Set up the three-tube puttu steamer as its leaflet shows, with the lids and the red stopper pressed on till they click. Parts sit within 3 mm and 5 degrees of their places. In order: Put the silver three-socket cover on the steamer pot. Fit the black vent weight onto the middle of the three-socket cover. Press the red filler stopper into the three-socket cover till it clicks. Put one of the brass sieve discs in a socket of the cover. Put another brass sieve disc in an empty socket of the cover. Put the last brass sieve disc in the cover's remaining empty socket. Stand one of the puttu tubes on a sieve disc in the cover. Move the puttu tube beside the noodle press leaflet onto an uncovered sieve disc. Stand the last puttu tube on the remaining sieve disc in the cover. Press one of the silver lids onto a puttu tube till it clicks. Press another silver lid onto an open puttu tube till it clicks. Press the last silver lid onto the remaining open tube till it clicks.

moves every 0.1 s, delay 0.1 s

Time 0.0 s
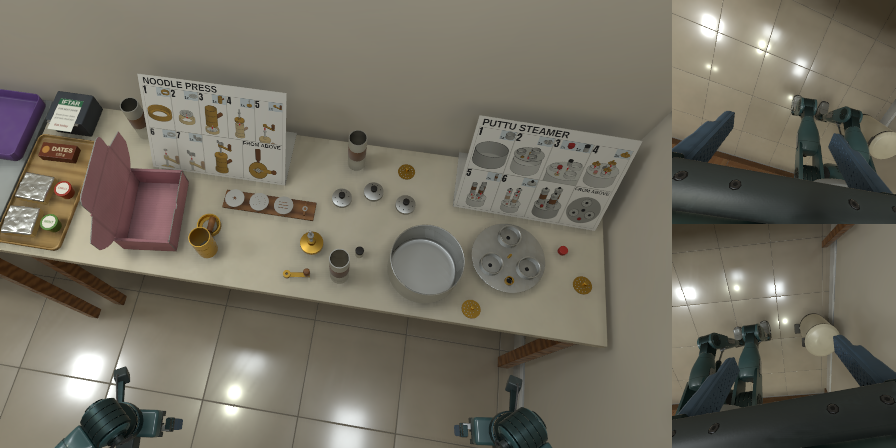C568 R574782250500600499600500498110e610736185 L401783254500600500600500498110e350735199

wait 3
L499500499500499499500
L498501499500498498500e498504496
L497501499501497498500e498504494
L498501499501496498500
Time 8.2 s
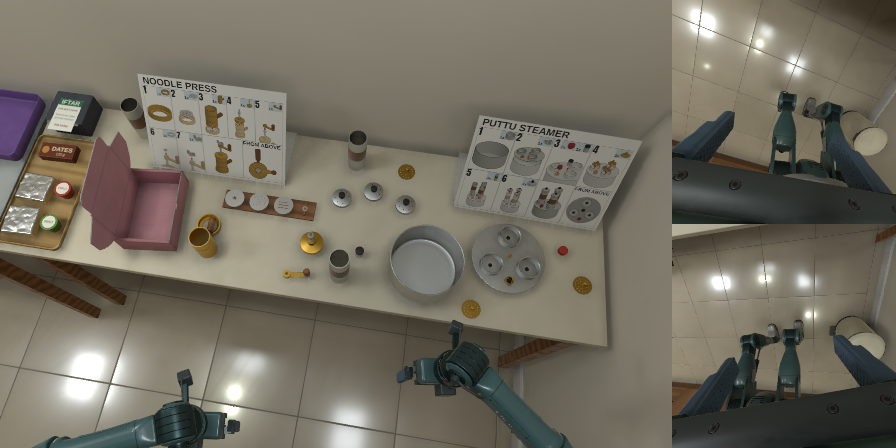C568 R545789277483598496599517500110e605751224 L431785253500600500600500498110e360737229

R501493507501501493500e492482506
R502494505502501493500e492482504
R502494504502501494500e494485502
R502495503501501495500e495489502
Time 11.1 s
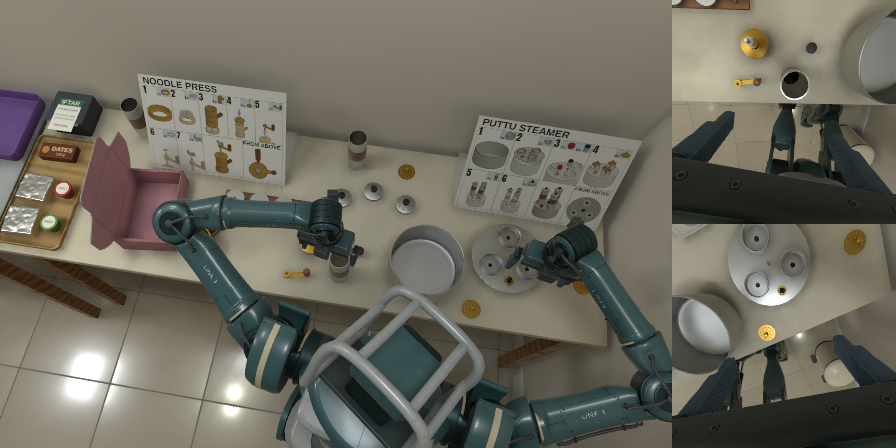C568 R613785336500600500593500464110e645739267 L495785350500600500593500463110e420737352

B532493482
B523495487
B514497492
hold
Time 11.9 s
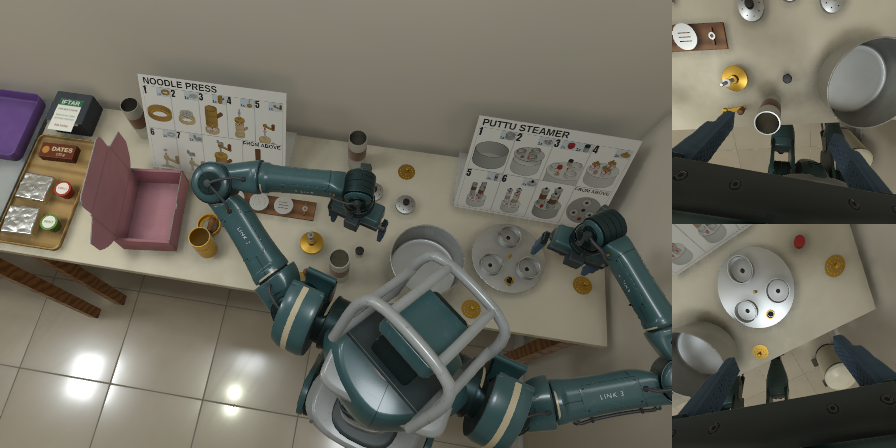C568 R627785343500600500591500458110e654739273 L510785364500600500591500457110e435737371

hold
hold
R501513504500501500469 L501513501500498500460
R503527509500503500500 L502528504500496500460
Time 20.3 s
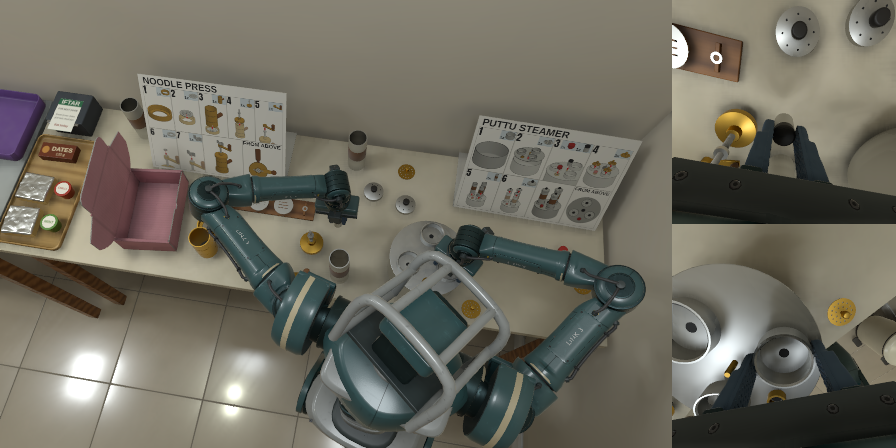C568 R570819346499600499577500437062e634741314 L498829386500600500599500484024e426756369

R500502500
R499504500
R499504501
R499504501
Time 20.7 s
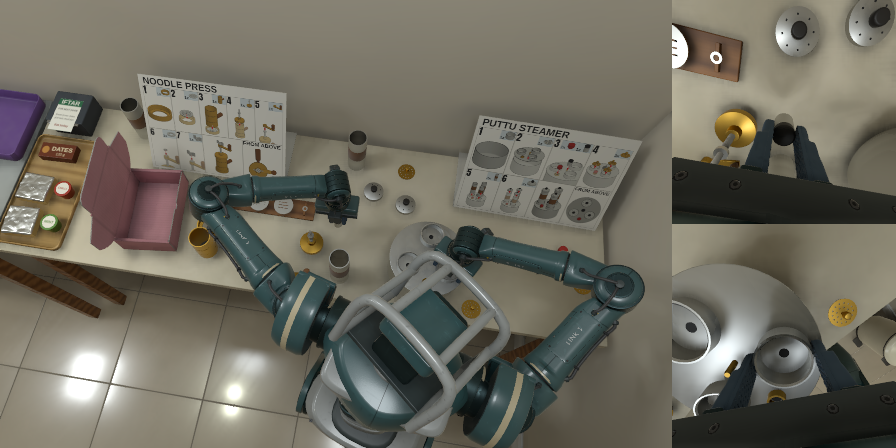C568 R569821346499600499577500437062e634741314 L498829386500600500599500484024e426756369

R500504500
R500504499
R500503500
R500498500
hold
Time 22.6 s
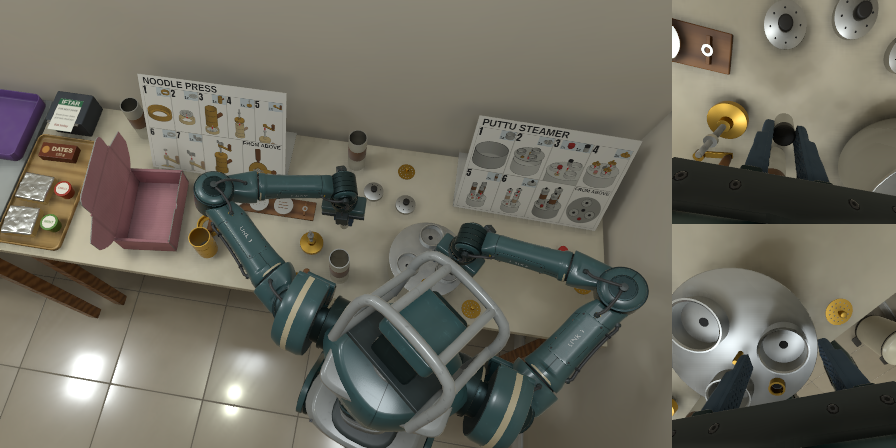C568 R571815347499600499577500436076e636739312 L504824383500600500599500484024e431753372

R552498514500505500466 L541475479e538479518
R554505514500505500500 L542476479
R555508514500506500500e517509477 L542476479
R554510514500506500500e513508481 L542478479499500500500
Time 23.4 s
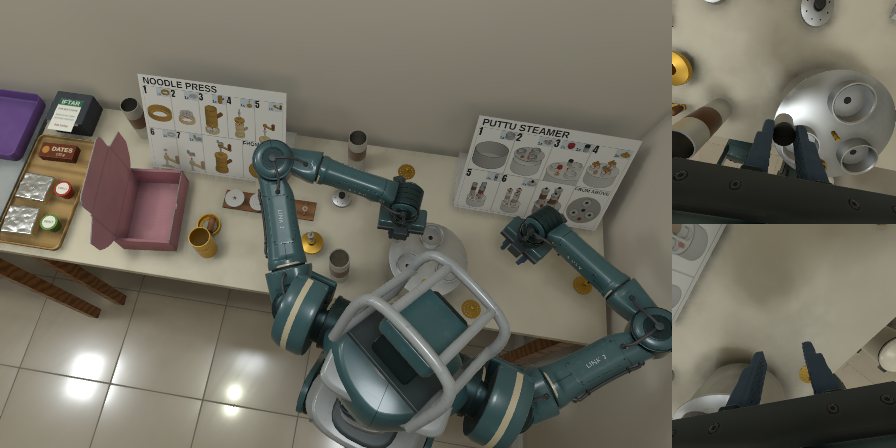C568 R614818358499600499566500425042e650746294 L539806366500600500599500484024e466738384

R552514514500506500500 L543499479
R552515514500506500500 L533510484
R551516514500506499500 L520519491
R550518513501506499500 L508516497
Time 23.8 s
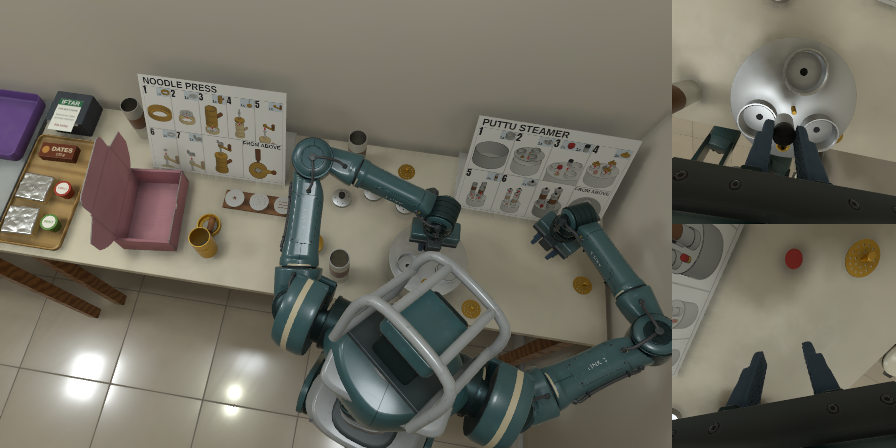C568 R636824364498600500558501419042e651751292 L556805357499600500599501484024e486736383

R547520513501505499500 L502507500
R539521510500504499500
R527521508
R514514505500501500500e495505509
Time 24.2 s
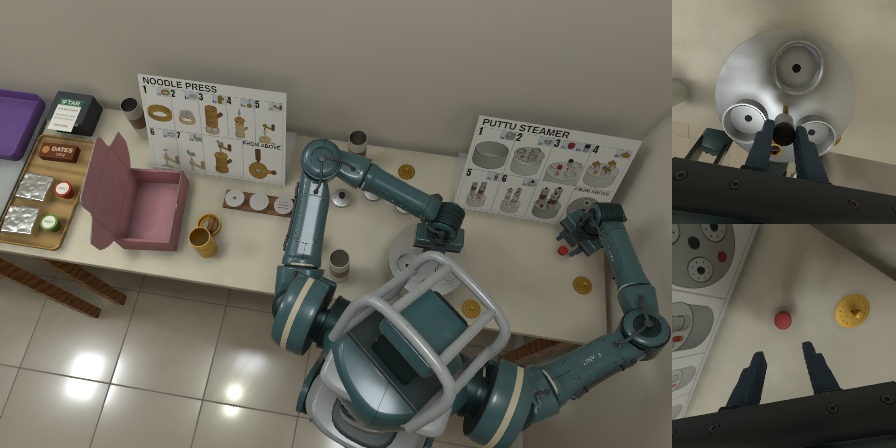C568 R656832369499600500552501415042e650758296 L558809356500600500599500484024e489738383

R505506503501501500500e498500504
hold
hold
hold
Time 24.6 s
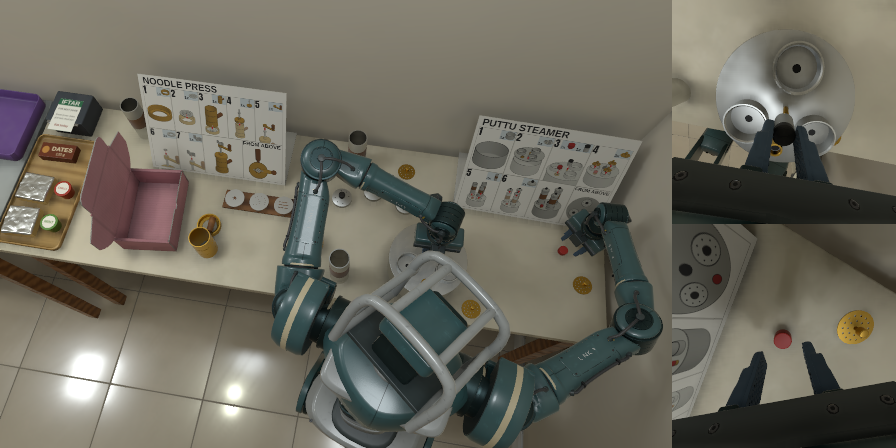C568 R659836371499600500551501414042e649759299 L558809356500600500599500484024e489738383

hold
L500500500
L501501501
L501503502
L501504502
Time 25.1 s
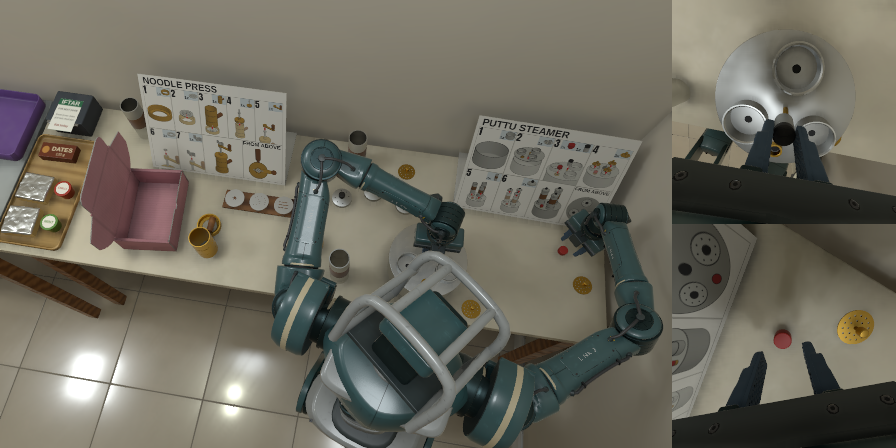C568 R659836371499600500551501414042e649759299 L558810356500600500599500484024e489738383

L501504502
L501504502
L501504502
L501504501
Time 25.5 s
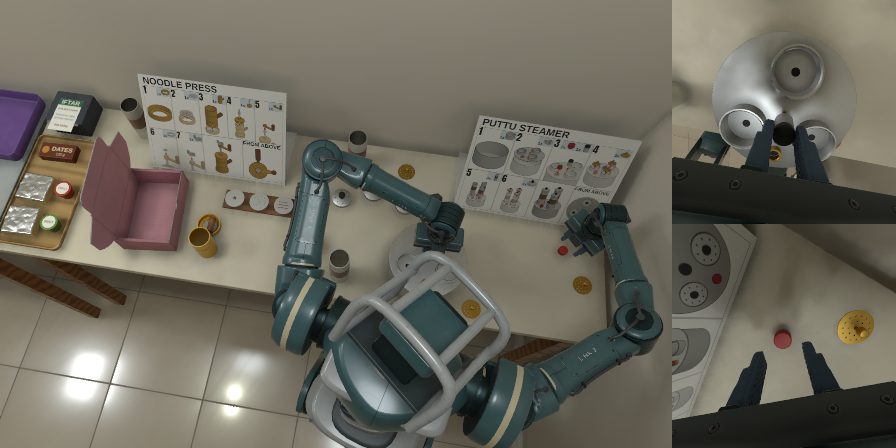C568 R659836371499600500551501414042e649759299 L559812357500600500599500484024e489739384

L500505500
L500506500
L500506500
L500505500
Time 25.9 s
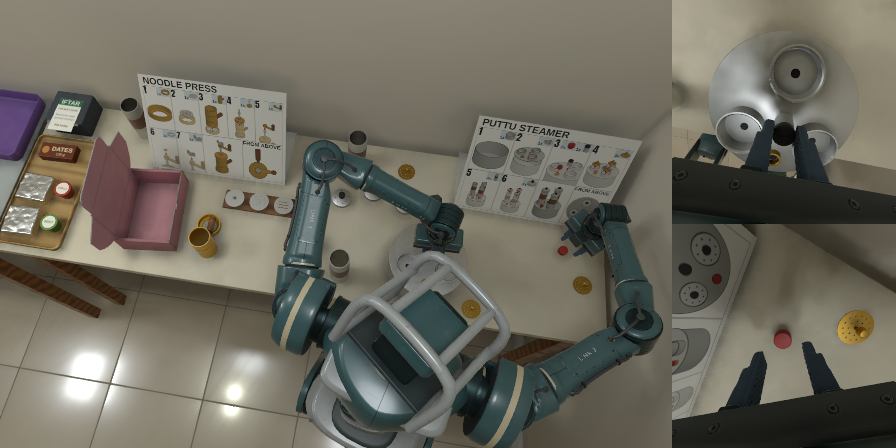C568 R659836371499600500551501414042e649759299 L559813357500600500599500484024e490740384

L500505500
L500505500
L500506500
L500506500
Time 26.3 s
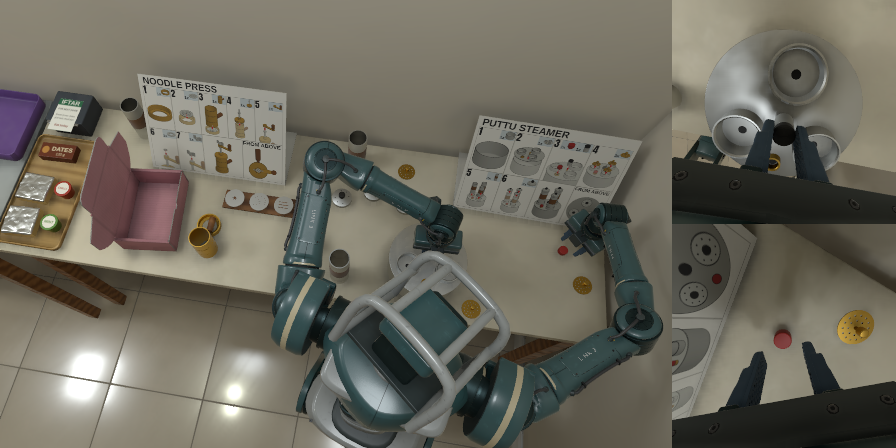C568 R659836371499600500551501414042e649759299 L559816357500600500599500484024e490742384

L500506500
L500505500
L500505500
L500505500
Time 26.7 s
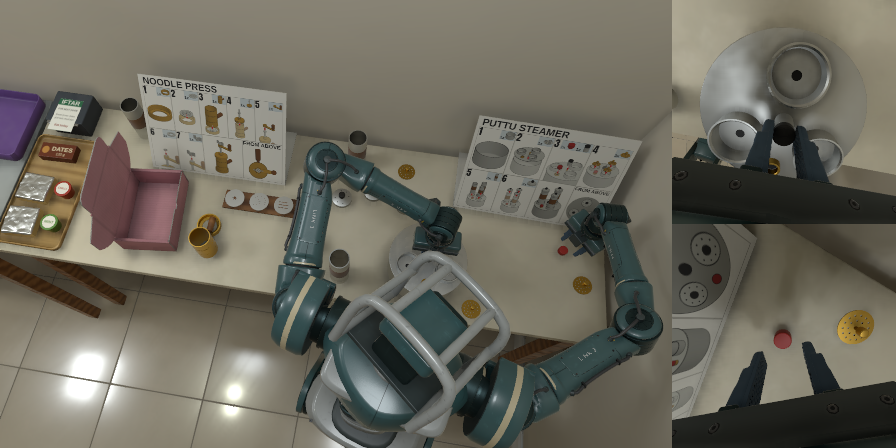C568 R659836371499600500551501414042e649759299 L559818357500600500599500484024e491743385

L500500500
hold
hold
hold
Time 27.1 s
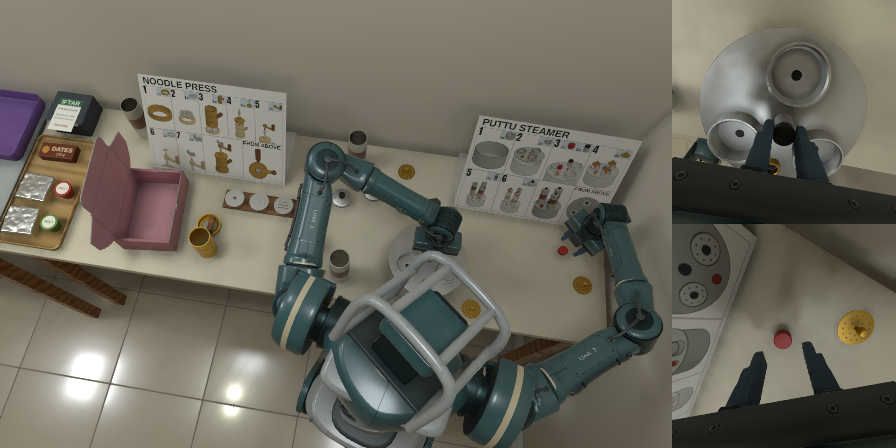C568 R659836371499600500551501414042e649759299 L559818357500600500599500484024e491743385

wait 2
R500508501
R499516501
R499522501
R500522501
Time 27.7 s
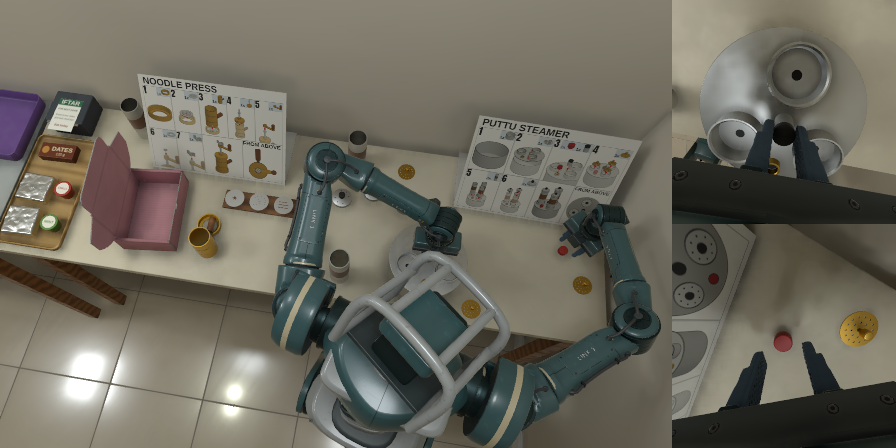C568 R659839371499600500551501414042e649761300 L559818357500600500599500484024e491743385

R500520501
R500516500
R500509500
hold
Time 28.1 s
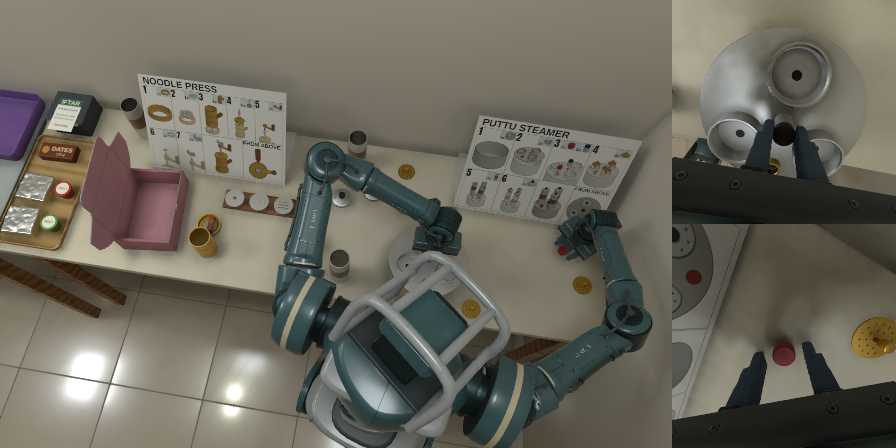C568 R659846371499600500551501414042e648765301 L559818357500600500599500484024e491743385

hold
R500500500500500500460 L500500500500500500510
R500500500500500500460
R500500500500500500463
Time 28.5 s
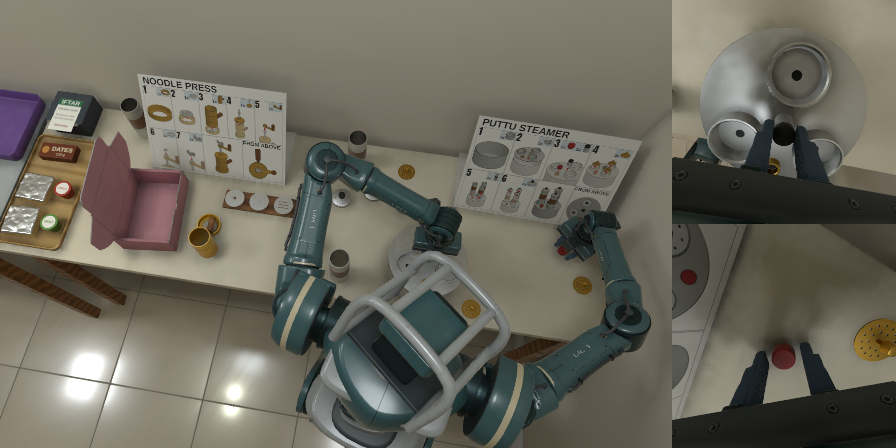C568 R659848371499600500551501414033e648766301 L559818357500600500599500484029e491743385

hold
hold
hold
R500498500 L500498500
R498488499500498500500 L500489500
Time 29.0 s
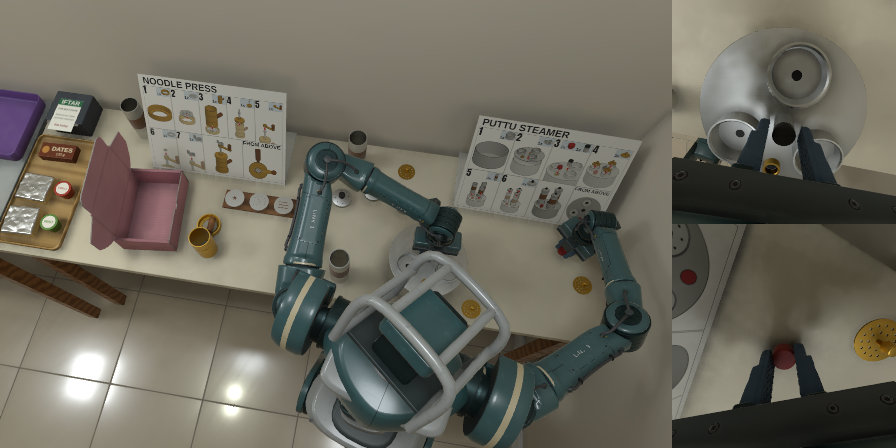C568 R659848371499600500551501414024e648766301 L559818357500600500599500484034e491743385

R493477498500495500500 L499479502
R482469496500489500500 L494476514500499500500
R469467493500483500500 L487481528500498500500
R460468491499478500500 L483491540500497500500
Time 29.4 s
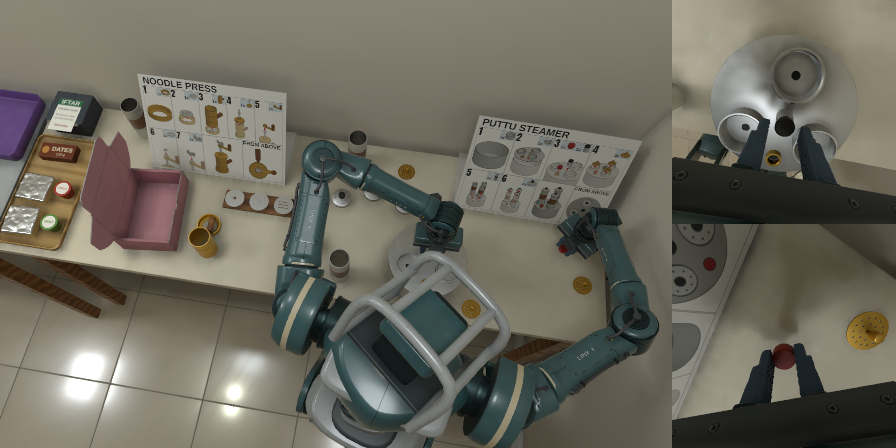C568 R656840370499600501558501418024e649761299 L558812359500600500599500484034e488740384

R457471489499475500500 L480501545500497500496
R456474489499473500500e501481493 L480508546500496500500
R454475488499472500500 L480511546500496500500
R452477488499472500500 L480512546501496500500
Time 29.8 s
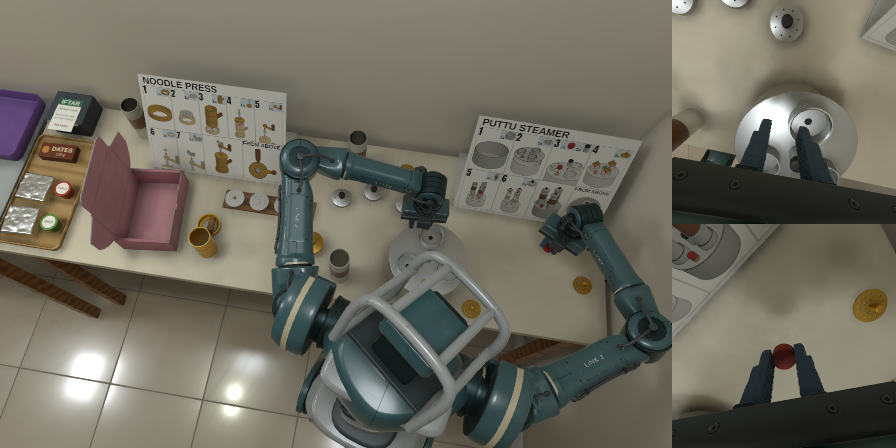C568 R638827366499600500582501443024e651753294 L550810377500600500599500489030e476743386

R452480488500473500500 L480514545501496501500e483507500
R452483489500474500500 L481516545501496501500
R453487489499477500500 L482517544501496500500
R461496491499483501500 L482520542500496500500
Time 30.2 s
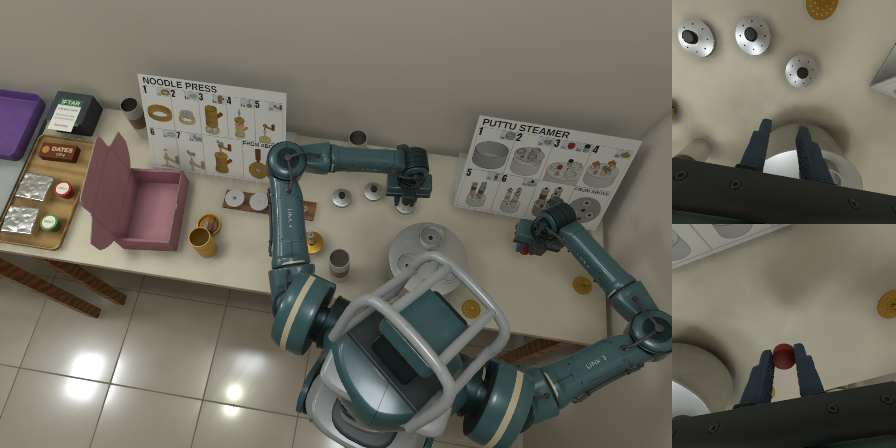C568 R618818361500600500598500479024e650748294 L542816396499600500600501495030e469746386

R472504493500489501500 L483522539500497500500
R486506496500494501500 L488522530501498500500
R496503499e499497501 L492520519501498500500
L496513509
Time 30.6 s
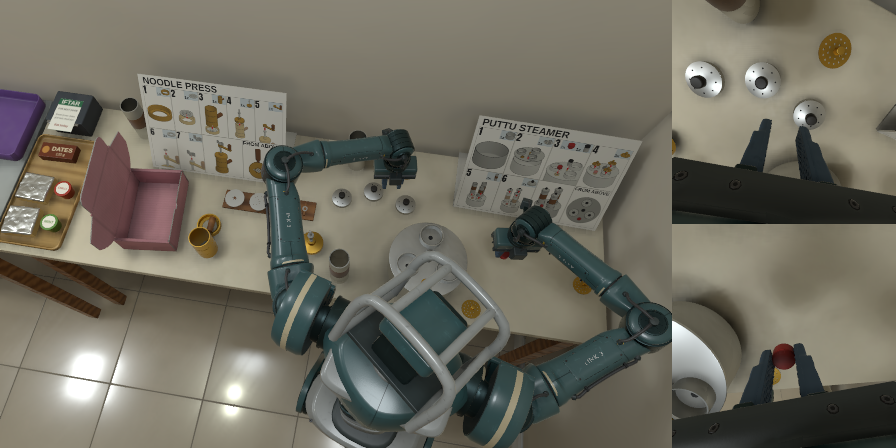C568 R606818358500600499600500497024e648747297 L536824411499600500600501499030e466753387

hold
hold
hold
hold
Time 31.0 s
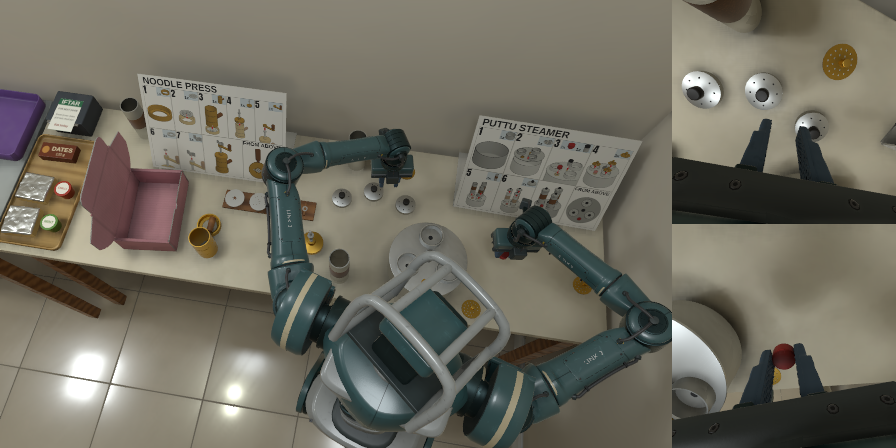C568 R606818358499600499600501498024e648746297 L534829415499600500600501500030e467754387

B500500499
B500500489
B500500471
B500501455
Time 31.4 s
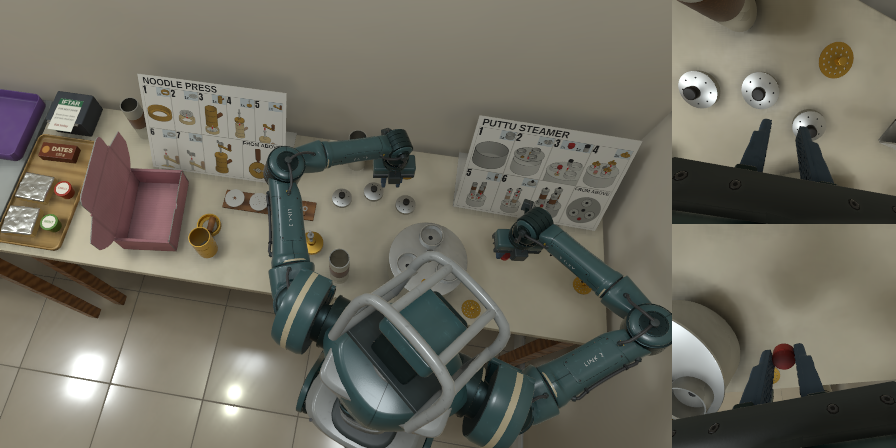C568 R607818357499600499600501497024e648746296 L536828414499600501600501499030e468754388

B500501448
B500500455
B500500471
hold
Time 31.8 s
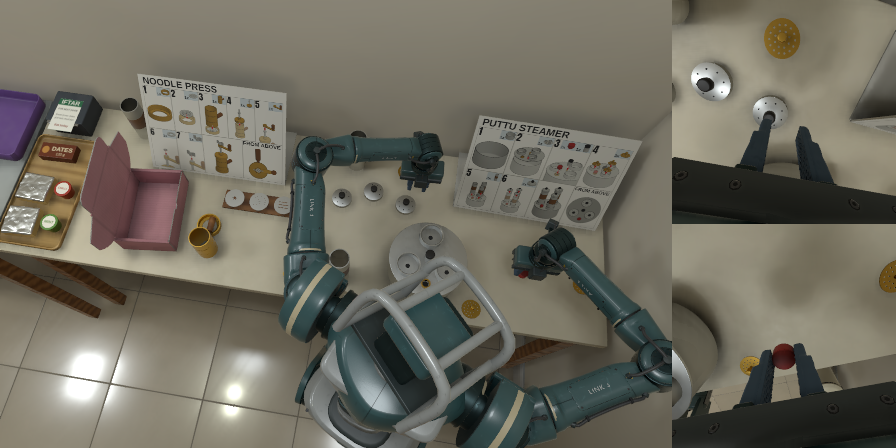C568 R618818344499600499598501483024e650746279 L556828411499600501599501485030e483754394

hold
hold
hold
hold
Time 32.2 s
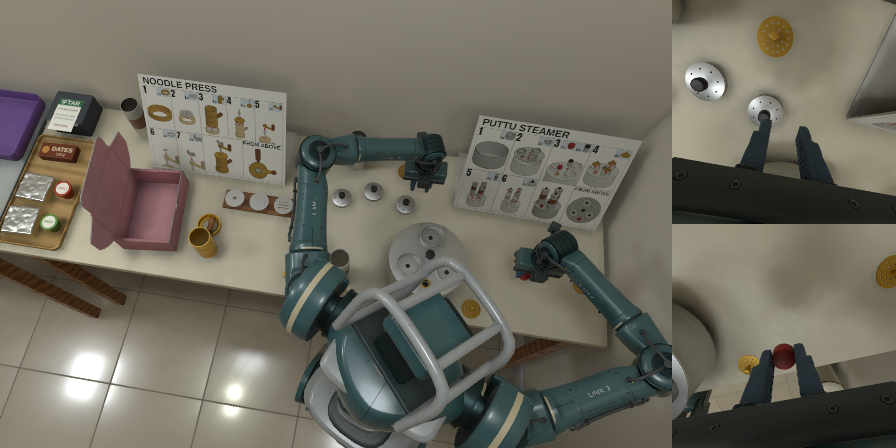C568 R618818344499600499598501482024e650746277 L556828411499600501599501484030e485754395

R489498499 L497500510
R476495498 L495500521
R462492498 L492500532
R454491497 L491501538
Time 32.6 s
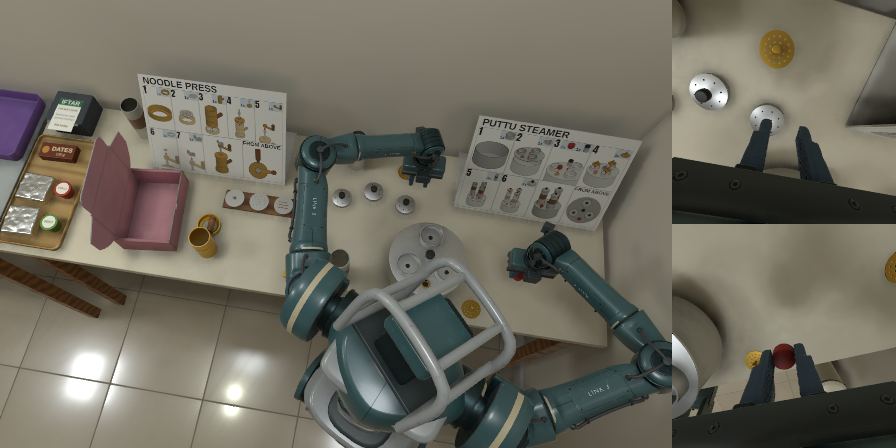C568 R612817343499600499598500482024e649746279 L555828417499600501599501484030e485755395

R450492496500499500500 L490505542
R448492496e484487525 L491509541500500499500
R448492496 L493513531
R448493496 L495515519
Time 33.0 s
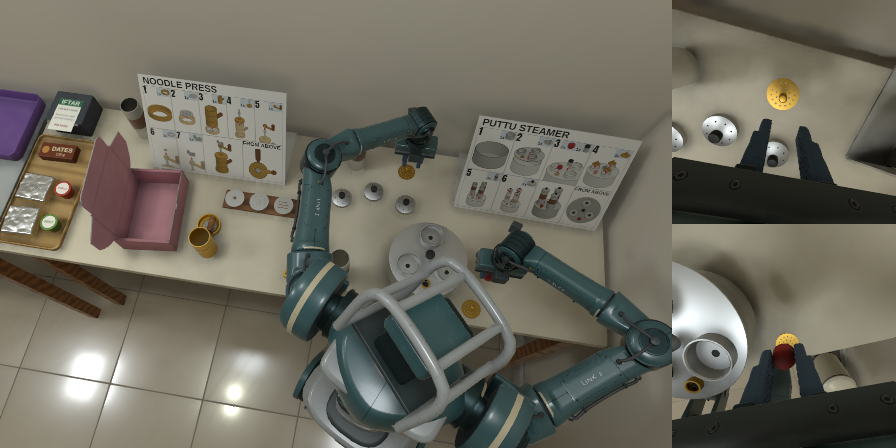C568 R591814341500600499599500483024e644741288 L552831433499600500599500484030e488758395

R448494495500499501500 L498511509
R449496495
R449498495 L500500500501500500500
R451502496e467494530
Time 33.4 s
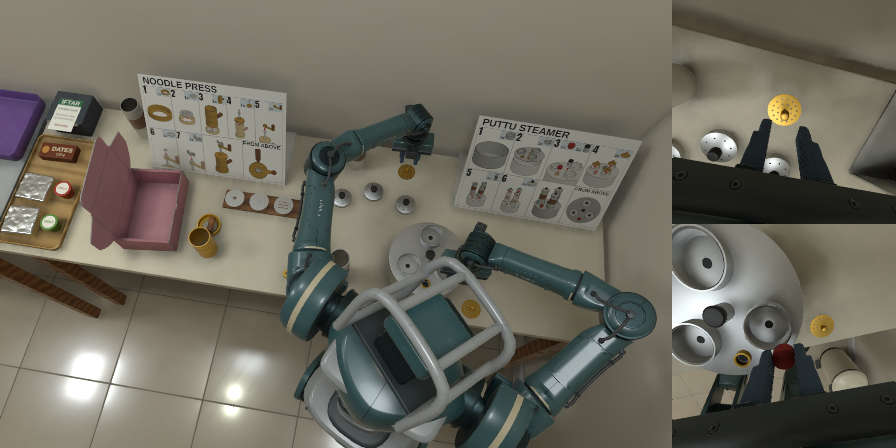C568 R572811340500600499599500484024e634738300 L551835437500600500599500484030e490761395

R461508497
R473511498
R487509499
hold
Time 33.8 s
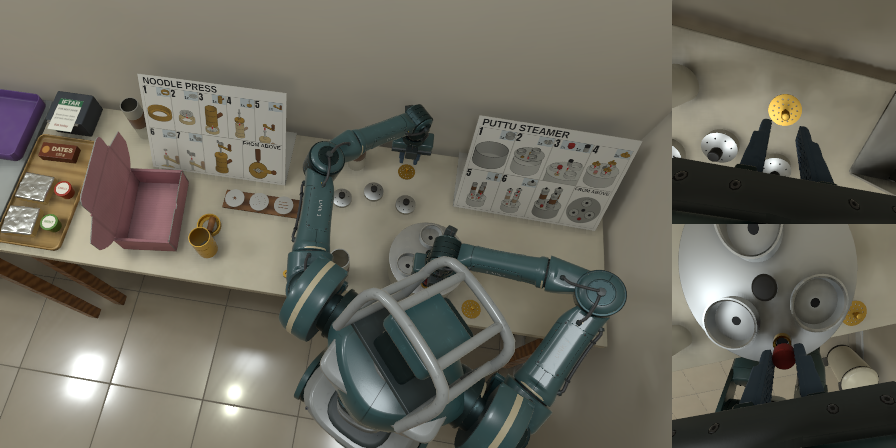C568 R555814338500600499599500484024e623737311 L551834437500600501599501484030e490761395

hold
hold
hold
L501509500
L502518499
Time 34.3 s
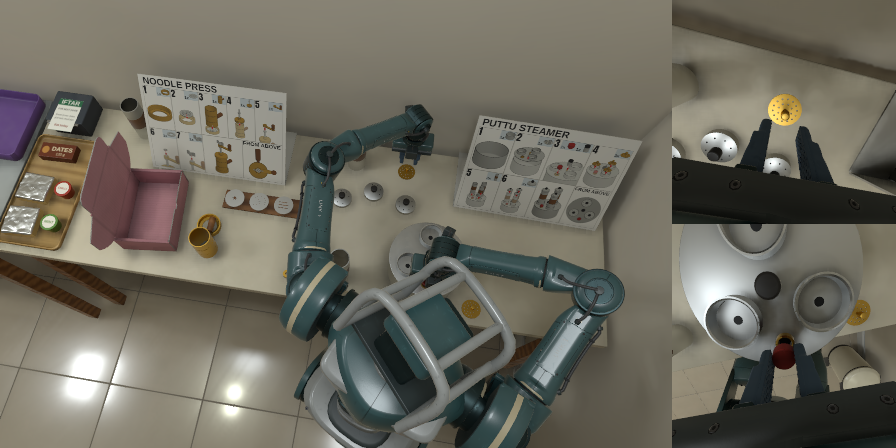C568 R555815338499600499599501484024e622737312 L551834437500600501599501484030e490761395

L501525499
L501525500
L500523500
L500517500
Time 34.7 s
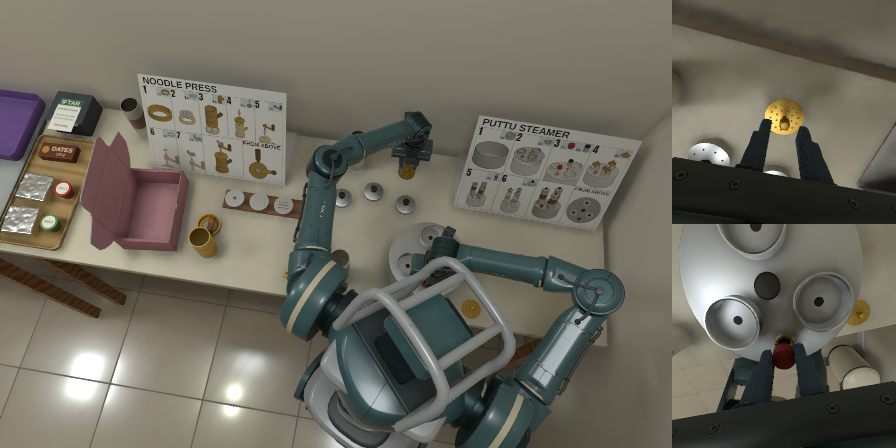C568 R555815338499600499599501484024e622737312 L551843436499600500599501484030e492766395

L500509500
hold
hold
L500500500
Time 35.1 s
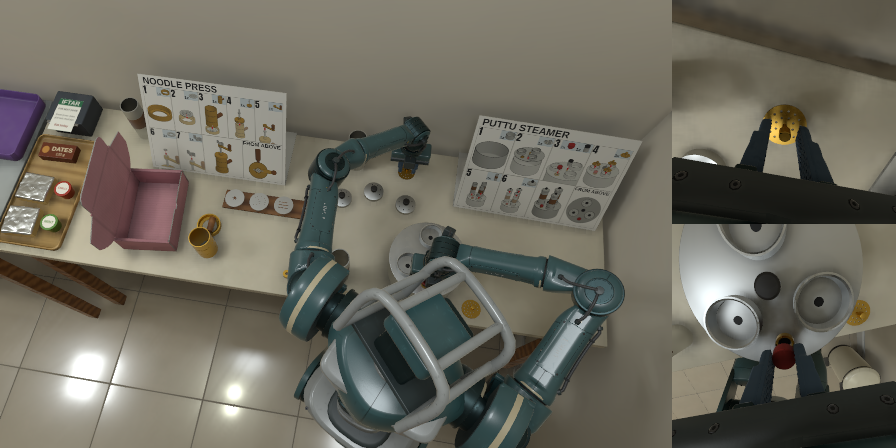C568 R555815338499600499599501484024e622737312 L551848436500600500599500484030e493768395

hold
R501502500
R501503501
R501504501
R501505501
R500505500
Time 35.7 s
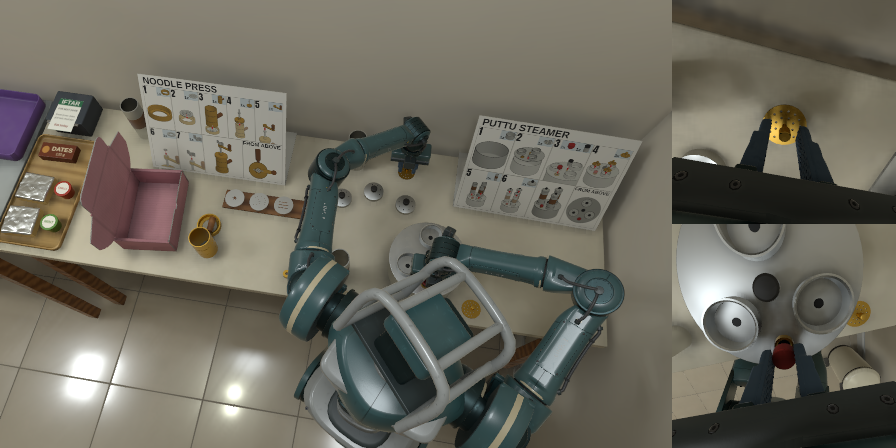C568 R555816338499600499599501484024e622738312 L551848436500600500599500484030e493768395

R500505500
R500506500
R500506500
R500506500
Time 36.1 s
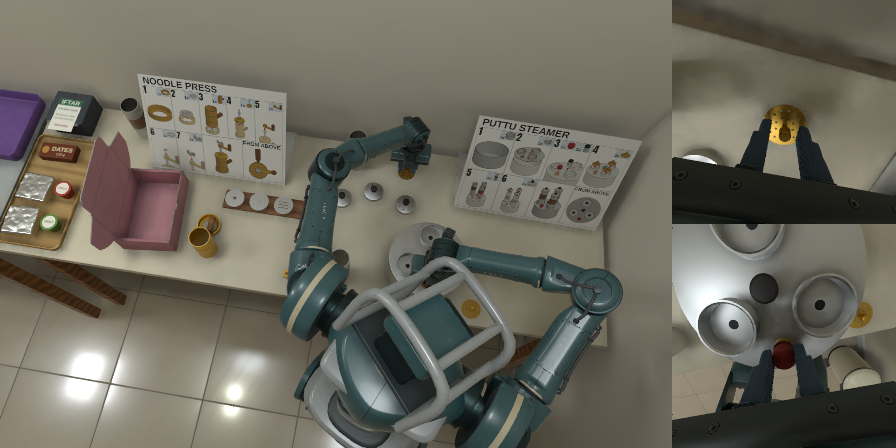C568 R555818338499600499599500484024e622739312 L551848436500600500599500484030e493768395

R500506500
R500506500
R500500500
hold
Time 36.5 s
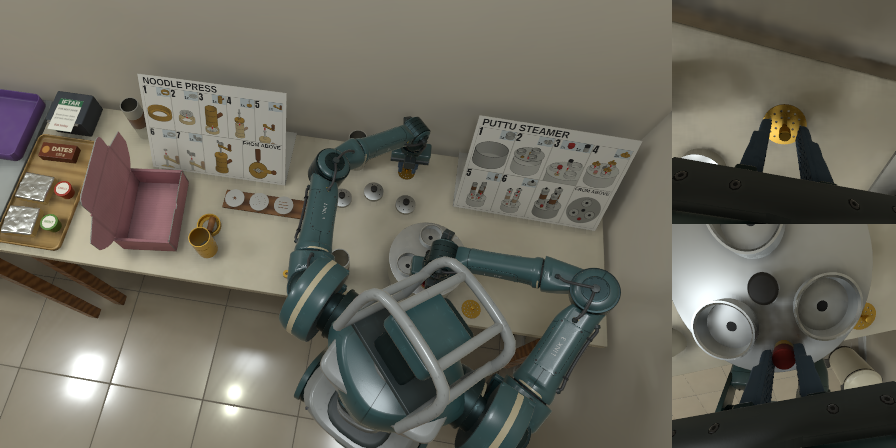C568 R555820338499600499599501484024e622740313 L551848436500600501599500484030e493768395

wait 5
R500502500
R500505500
R500507500
R500509500
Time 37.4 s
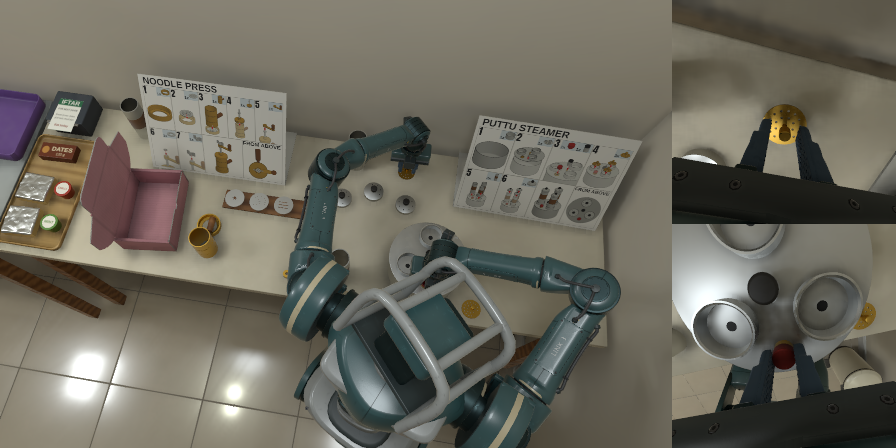C568 R555820338499600499599501484024e622740313 L551848436500600501599500484030e493768395

R501511500
R501513500
R501516500
R500500501
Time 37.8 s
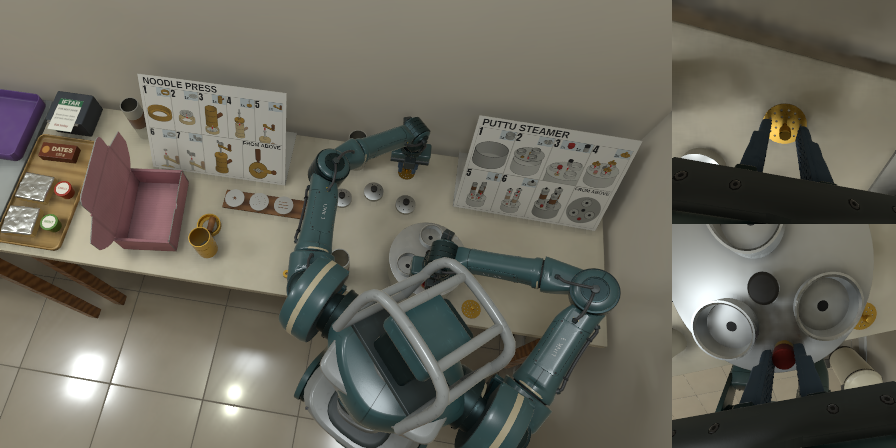C568 R555820338499600500599501484024e622741313 L551848436500600501599500484030e493768395

hold
hold
R501500500
hold
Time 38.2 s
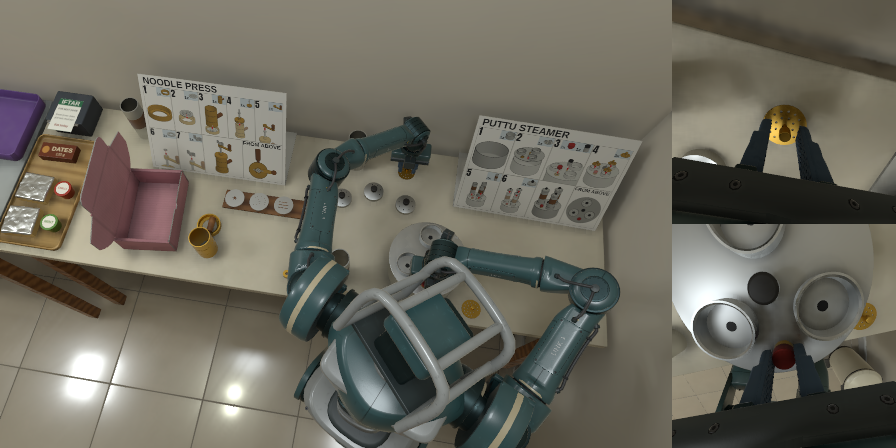C568 R555820339499600499599501484024e622741313 L551848436500600500599500484030e493769395

hold
R501500500500500500512 L500501500500500500470
hold
hold
hold
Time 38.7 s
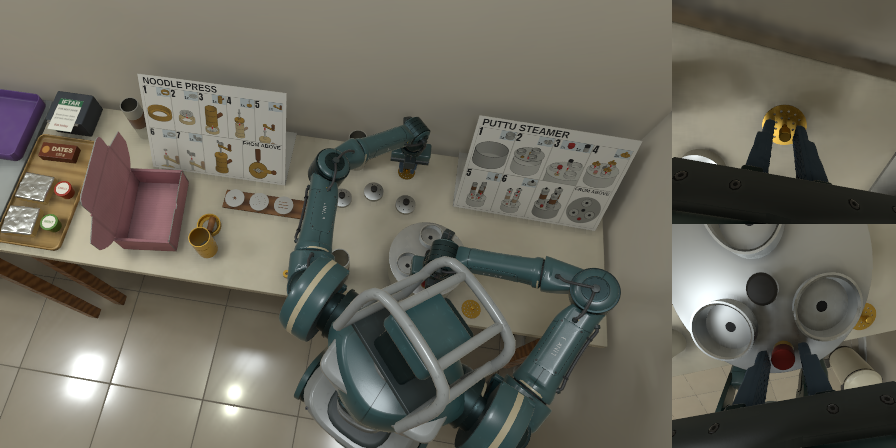C568 R555820339499600499599501484033e622741313 L551848436500600500599500484023e493769395

hold
hold
R500498500 L500497499
R500487500 L501486497
